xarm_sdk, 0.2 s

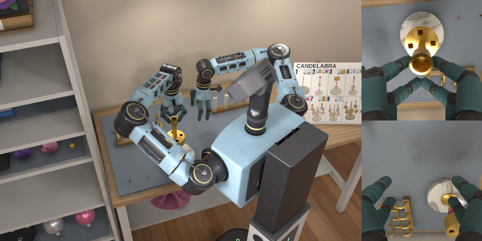R 462 -140 178, 4 9 -100, -91 42 0, 88, tips 19 -52 131, 19 52 132, -19 51 131, -19 -52 132. L 444 29 252, 0 -1 -100, 48 88 -1, 24, tips 18 19 130, 19 -21 130, -19 -7 127, -19 5 127. Base. Camera -455 731 1285, 57 -47 -68, -65 -76 -3
right.set_servo_cartesian([461.6, -139.6, 178.1, -180.0, 5.7, -114.7])
right.set_gripper_position(673)
right.move_thumb(18.8, -52.4, 131.1)
right.move_index(18.6, 52.2, 131.6)
right.move_middle(-18.6, 51.4, 130.8)
right.move_ring(-18.6, -52.2, 131.6)
left.set_servo_cartesian([443.5, 29.1, 251.9, -179.7, 0.0, 151.6])
left.set_gripper_position(180)
left.move_thumb(18.4, 19.2, 130.1)
left.move_index(18.6, -20.6, 130.4)
left.move_middle(-18.6, -6.7, 126.7)
left.move_ring(-18.6, 5.2, 126.6)
base.move(0.0, 0.0, 0.0)

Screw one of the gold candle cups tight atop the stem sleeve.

right.set_servo_cartesian([461.5, -139.6, 178.2, -180.0, 5.6, -114.7])
right.set_gripper_position(675)
right.move_thumb(18.8, -52.2, 131.1)
right.move_index(18.6, 52.7, 131.4)
right.move_middle(-18.6, 51.5, 130.7)
right.move_ring(-18.6, -52.3, 131.6)
left.set_servo_cartesian([436.4, 21.7, 252.5, -180.1, 0.2, 117.8])
left.set_gripper_position(59)
left.move_thumb(18.4, -5.8, 118.1)
left.move_index(18.6, 17.8, 108.4)
left.move_middle(-18.6, 18.1, 109.7)
left.move_ring(-18.6, -20.3, 108.8)
base.move(0.1, -0.1, 0.0)
